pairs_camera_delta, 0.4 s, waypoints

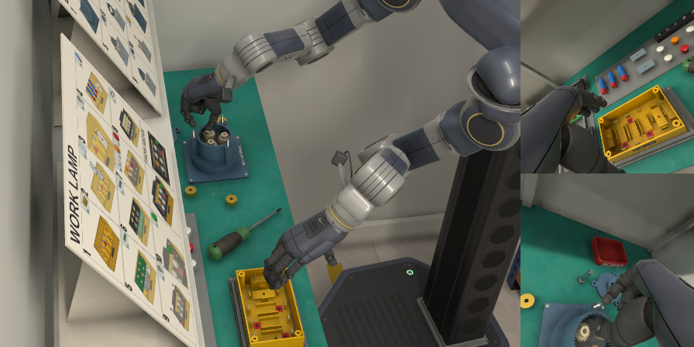R -128 -107 1868, -3 71 70, -95 -23 19, 9, tips 15 29 124, 15 65 125, 7 42 71, -10 40 64, -22 39 58. L 73 167 1552, -3 71 70, 96 -17 21, 96, tips 15 12 123, 21 -106 124, 4 -106 125, -13 -107 122, -28 -104 102. Base. Camera 2146, 3 -71 -70

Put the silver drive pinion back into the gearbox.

R: position x=-90 y=+22 z=+25 rotation rx=+0.1 ry=-7.0 rz=-6.8 grip=+1 thumb thumb_x=+0 thumb_y=+0 thumb_z=+0 index index_x=+0 index_y=+0 index_z=+0 middle middle_x=+0 middle_y=+1 middle_z=+3 ring ring_x=+0 ring_y=+0 ring_z=+2 little little_x=+1 little_y=+0 little_z=+2 | L: position x=+0 y=+0 z=+0 | base forward=+0 left=+0 turn_left=+0.0
